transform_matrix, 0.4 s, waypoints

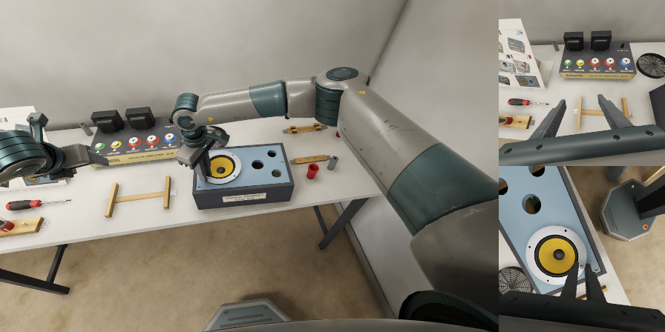R 566 90 135, 0 0 -100, -85 53 0, 16. L 585 425 211, 56 14 -82, 24 -97 0, 78. Base. Camera 131 -5 724, 61 -7 -79, -11 -99 0
right matrix: -0.534 -0.845 -0.003 0.566 -0.845 0.534 0.001 0.090 0.001 0.003 -1.000 0.135; gripper: 0.016
left matrix: 0.796 0.238 0.556 0.585 0.196 -0.971 0.136 0.425 0.572 0.000 -0.820 0.211; gripper: 0.078
base: 0.000 0.000 0.000

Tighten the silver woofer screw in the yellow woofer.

right matrix: -0.549 -0.836 0.000 0.566 -0.836 0.549 -0.001 0.090 0.001 0.000 -1.000 0.135; gripper: 0.000
left matrix: 0.796 0.238 0.556 0.585 0.195 -0.971 0.136 0.425 0.573 0.000 -0.820 0.211
